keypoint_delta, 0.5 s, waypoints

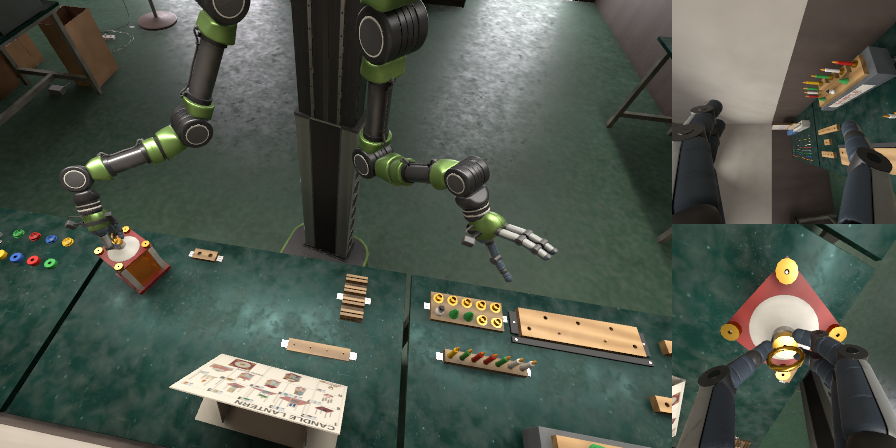R -684 958 603, 0 100 1, -32 -1 95, 19, tips 0 -19 145, 12 18 146, -12 17 147. L 438 664 371, 60 14 -79, -8 99 12, 126, tips 0 75 145, 12 -74 147, -12 -74 147. Base. Camera 1176, 2 81 58, 100 -3 0

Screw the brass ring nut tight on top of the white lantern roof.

R500500501486499509514500483t500508497i500495498m500493498 L500500500500500500500500500 B500500500
